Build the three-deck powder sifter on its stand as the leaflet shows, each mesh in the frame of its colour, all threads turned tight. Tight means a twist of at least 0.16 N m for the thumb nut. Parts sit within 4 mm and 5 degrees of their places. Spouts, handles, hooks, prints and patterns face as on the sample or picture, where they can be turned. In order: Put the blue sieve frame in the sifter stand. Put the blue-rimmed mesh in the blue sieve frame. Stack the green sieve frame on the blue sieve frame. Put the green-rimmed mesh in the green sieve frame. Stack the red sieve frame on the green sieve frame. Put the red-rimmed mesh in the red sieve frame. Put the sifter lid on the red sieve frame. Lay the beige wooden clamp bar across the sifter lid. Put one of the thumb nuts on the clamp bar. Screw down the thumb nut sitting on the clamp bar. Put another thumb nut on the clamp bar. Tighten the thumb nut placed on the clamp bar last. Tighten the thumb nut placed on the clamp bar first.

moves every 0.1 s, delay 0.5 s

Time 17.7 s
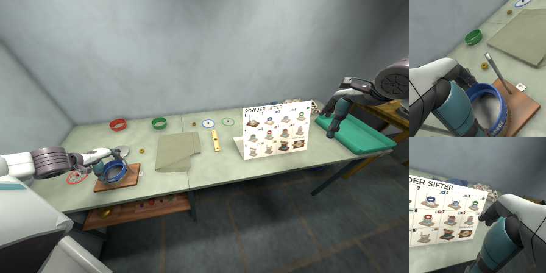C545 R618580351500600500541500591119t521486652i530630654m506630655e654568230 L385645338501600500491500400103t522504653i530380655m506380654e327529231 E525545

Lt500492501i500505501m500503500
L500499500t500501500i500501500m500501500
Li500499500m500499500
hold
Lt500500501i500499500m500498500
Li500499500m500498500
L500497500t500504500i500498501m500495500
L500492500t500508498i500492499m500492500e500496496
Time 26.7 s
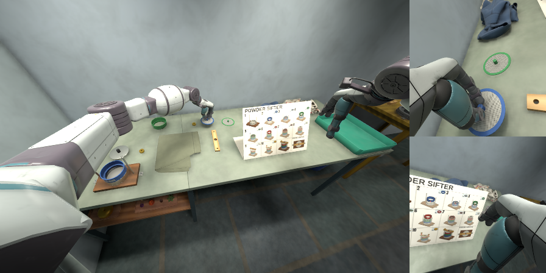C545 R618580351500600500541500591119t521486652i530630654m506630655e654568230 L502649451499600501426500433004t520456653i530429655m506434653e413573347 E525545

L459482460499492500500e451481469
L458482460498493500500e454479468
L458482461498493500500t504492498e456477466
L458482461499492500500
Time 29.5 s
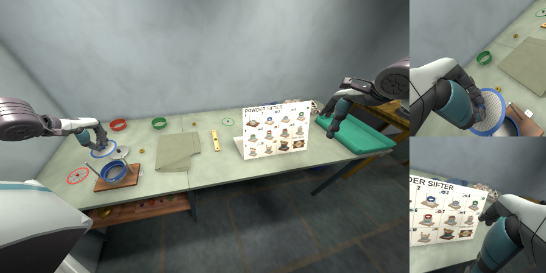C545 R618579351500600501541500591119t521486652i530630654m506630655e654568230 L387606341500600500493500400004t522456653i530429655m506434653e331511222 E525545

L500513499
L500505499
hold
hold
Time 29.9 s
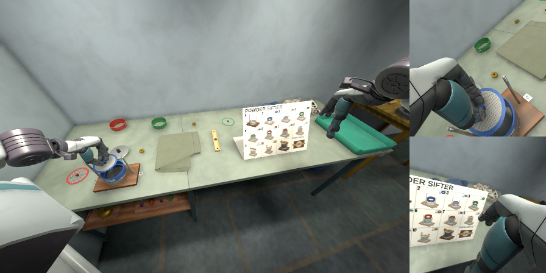C545 R618579351500600500541500591119t521486652i530630654m506630655e654568230 L384627337500600500495500400004t522456653i530429655m506434653e329520223 E525545

hold
L501504502499500500500
L501509504498500501500
L501514504e498509512
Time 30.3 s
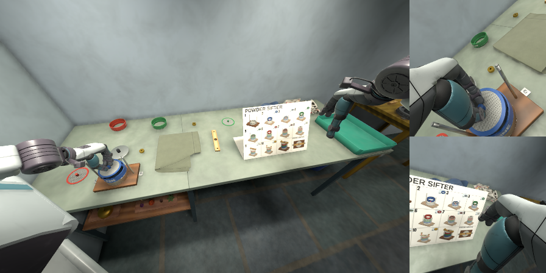C545 R618579351500600501541500591119t521486652i530630654m506630655e654568230 L384635337500600500496500400004t522456653i530429655m506434653e328525226 E525545

L500517502e498512508
L499518501e498511505
L499517499e499509505
L500514499e499508503
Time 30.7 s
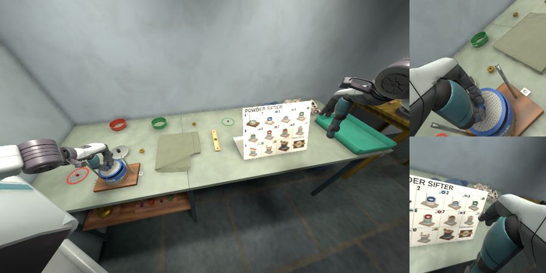C545 R618579351500600500541500591119t521486652i530630654m506630655e654568230 L384636338500600499495499400004t522456653i530429655m506434653e328525227 E525545

L501509500
hold
hold
hold
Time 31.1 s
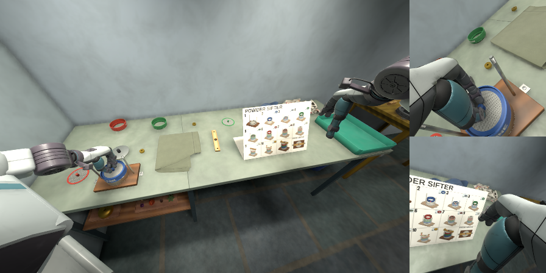C545 R618580351500600500541500591119t521486652i530630654m506630655e654568230 L384643339499600498495498400004t522456653i530429655m506434653e327529231 E525545

L500500500
Lt501494498i500506498
Lt500498499i500502499
L500499500t500501500i500499500
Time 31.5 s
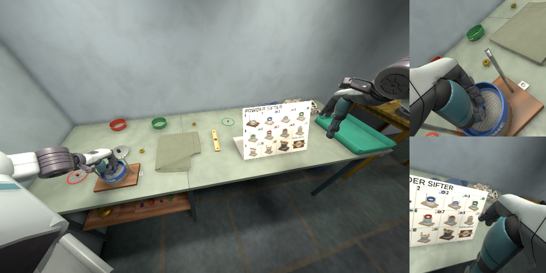C545 R618580351500600500541500591119t521486652i530630654m506630655e654568230 L384646338499600498496498400004t522456653i530429655m506434653e327531232 E525545

Lm500499500
Lt501501500i500499500m500498500
Li500499500
L500499500t500503500i500497500m500496500
L500496500t500506500i500493500m500491501
L500493500t500509500i500491500m500486501
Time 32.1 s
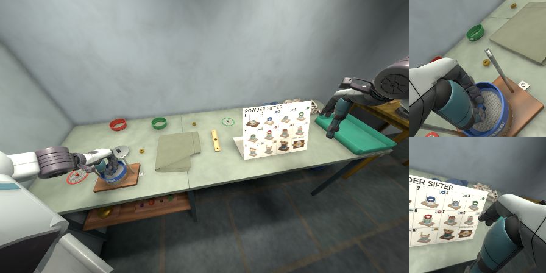C545 R618580351500600500541500591119t521486652i530630654m506630655e654568230 L384646339499600498496498400005t521458653i530428655m506434653e327531232 E525545

L500487500i500492500m500488501
L500484500t500504500
L500488500
hold
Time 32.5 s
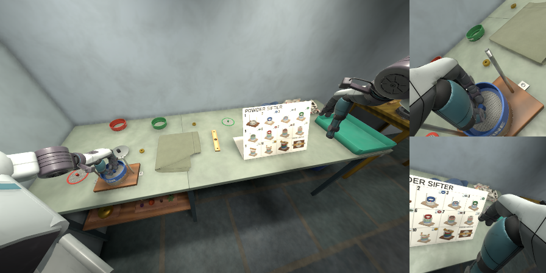C545 R618580351500600500541500591119t521486652i530630654m506630655e654568230 L384646339499600498495498400009t522459653i530427655m506432653e327531232 E525545

Lm500499500
hold
hold
L500493500t500503500i500496499m500496500
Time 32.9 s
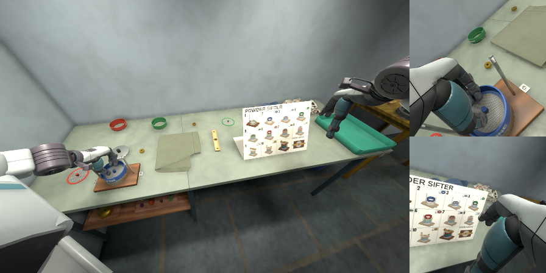C545 R618580351500600500541500591119t521486652i530630654m506630655e654568230 L384641339499600498496498400029t522467653i530417655m506418654e328528231 E525545

L501487504500501500500t500507500i500493499m500493500
L505489518500506500500t500510500i500490500m500490500e500492517
L509495535500512500500t500511500i500489500m500489500e500494537
L511500548499516500500t500511500i500489500m500489500e501494551
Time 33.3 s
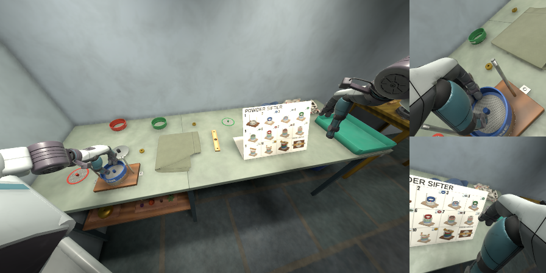C545 R618580351500600500541500591119t521486652i530630654m506630655e654568230 L384640339499600498496498400030t522468653i530417655m506417654e328528231 E525545

L512501552499517499500t500512500i500489500m500489500e504496555
L513501552500517499500t500512500i500489500m500489500
L512499550501517499500t500512500i500489500m500489500
L511499549501516500500t500511500i500489500m500489500
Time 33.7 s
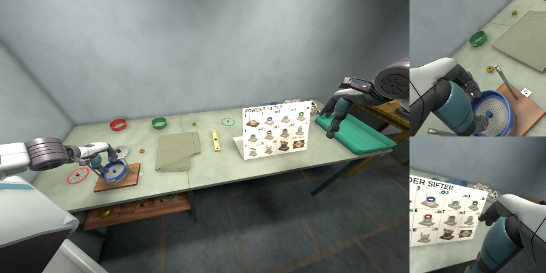C545 R618580351500600501541500591119t521486652i530630654m506630655e654568231 L384637342499600499493498400043t522474653i530410654m506410654e328525233 E525545

L511499549501516500500t500511500i500489500m500489500e508517541
L512500550501517500500t500511500i500489500m500489500
L512500551501517499500t500512500i500492501m500488500
L512499551501517499500t500511499i500489499m500488500
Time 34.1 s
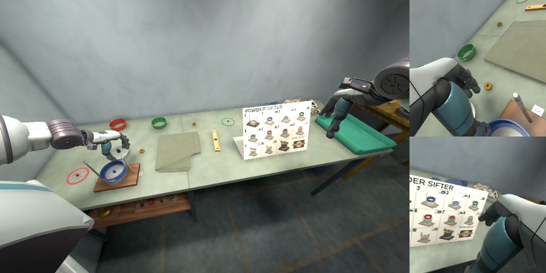C545 R618580351500600500541500591119t521486652i530630654m506630655e654568230 L389637361499600497470497405070t521487653i530397654m506396654e329524254 E525545

L512499550501517500500t500508499i500492499m500491500
L512499550501517500500i500494499
L512500550501517500500
L512501550501517500500t500501500
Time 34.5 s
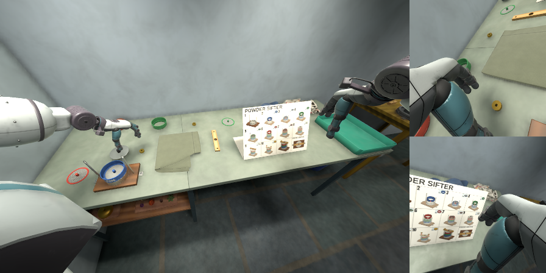C545 R618580351500600500541500591119t521486652i530630654m506630655e654568230 L394637381499600498449498414098t521501653i530382654m506383654e332529272 E525545

L512500550501517500500
L512500550501516501500e536521550
L512500551501516501500e542519551
L512499551501517501500
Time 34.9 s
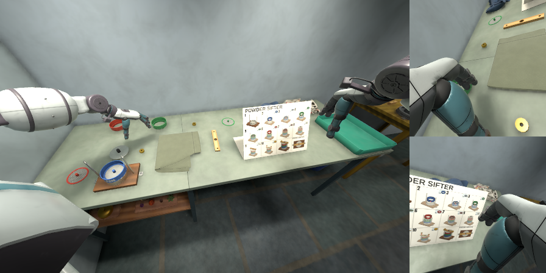C545 R618579351500600500541500591119t521486652i530630654m506630655e654568230 L398636401500600499430499429119t521513652i530371654m506371654e339539289 E525545

L511502549501517501500
L510510543501515501500
L508519534501513501500
L505523520500510501500
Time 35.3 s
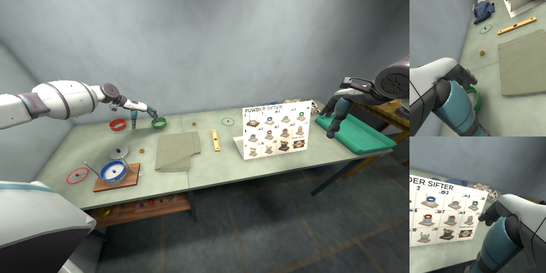C545 R618579351500600500541500591119t521486652i530630654m506630655e654568230 L403637422500600499415500448119t521514652i530370654m506370654e351549309 E525545

L502521508500506501500
L499513501
L498506499
hold
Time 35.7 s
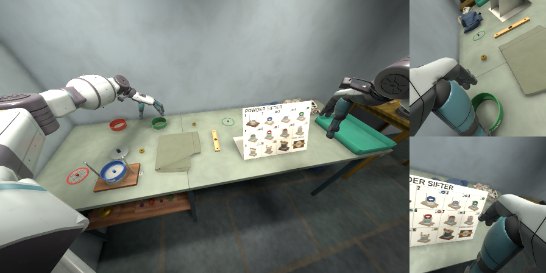C545 R618580351500600500541500591119t521486652i530630654m506630655e654568230 L408638441501600500405501469119t521514652i530370654m506370654e373558330 E525545

hold
hold
hold
L505504501
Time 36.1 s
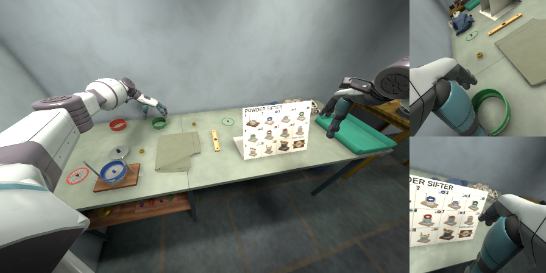C545 R618580351500600500541500591119t521486652i530630654m506630655e654568230 L409645446501600500402501479119t521514652i530370654m506370654e387564338 E525545

L510509501
L511520501
L506527501
L503525501
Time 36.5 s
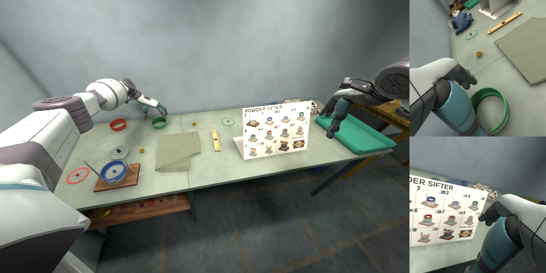C545 R618580351500600500541500591119t521486652i530630654m506630655e654568230 L409646446500600500402500478119t521514652i530370654m506370654e387564338 E525545

L500517501
hold
L499503499
hold
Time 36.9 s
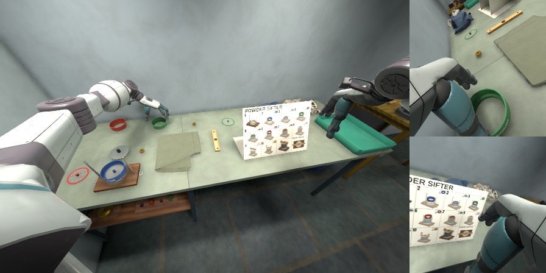C545 R618580351500600500541500591119t521486652i530630654m506630655e654568230 L412649447500600500402500478119t521514652i530370654m506370654e390566339 E525545

hold
hold
Lt500495501i500506501m500504500
Lt500493502i500507501m500505500
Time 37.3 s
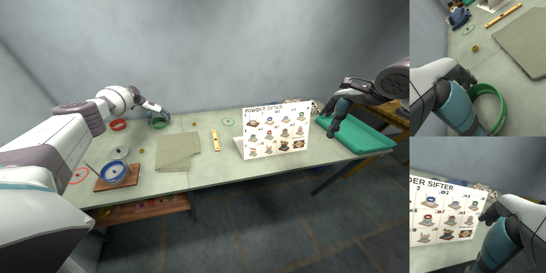C545 R618580351500600500541500591119t521486652i530630654m506630655e654568230 L413657447501600500402500478119t521514652i530370654m506370654e394570340 E525545

L500499500t500493501i500507500m500505500
Lt500495501i500505500m500505500
Lt500501500i499500500m500505500
Li500499500m500505500
Lm500505500
